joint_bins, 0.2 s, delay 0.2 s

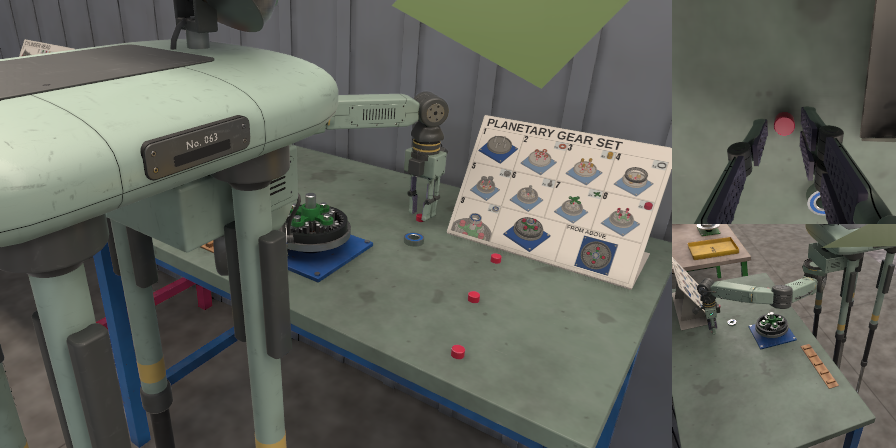R joints -43 104 93 83 75 89 -35, 806 7 32, 0 0 -100, -8 -100 0, 33. Torso joints 620. Base. Camera -328 -575 600, 72 54 -44, 60 -80 1

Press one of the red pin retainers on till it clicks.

128 128 128 128 128 128 128 70 128 128 128 128
